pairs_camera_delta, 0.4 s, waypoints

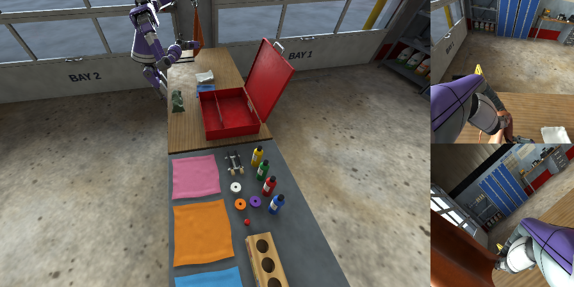R -158 -967 1725, 35 -52 78, 93 27 -24, 0, tips 15 40 125, 17 51 126, 6 44 63, -10 42 56. L -174 -1191 1566, 5 98 18, -91 12 -40, 0, tips 15 -41 123, 18 -54 124, 6 -45 63, -10 -43 55. Base. Camera 1734, -2 -64 -76

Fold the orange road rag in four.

R: position x=+1 y=+4 z=-11 rotation rx=-3.5 ry=-5.4 rz=-5.8 grip=+1 thumb thumb_x=+2 thumb_y=+24 thumb_z=-10 index index_x=+3 index_y=-22 index_z=-10 middle middle_x=+0 middle_y=+1 middle_z=+0 ring ring_x=-1 ring_y=+1 ring_z=+0 | L: position x=-2 y=-2 z=+3 rotation rx=-1.2 ry=+0.8 rz=+0.0 grip=+1 thumb thumb_x=+2 thumb_y=-15 thumb_z=-6 index index_x=+2 index_y=+15 index_z=-7 middle middle_x=+0 middle_y=+0 middle_z=+0 ring ring_x=+0 ring_y=+1 ring_z=+1 | base forward=+0 left=+0 turn_left=+0.0
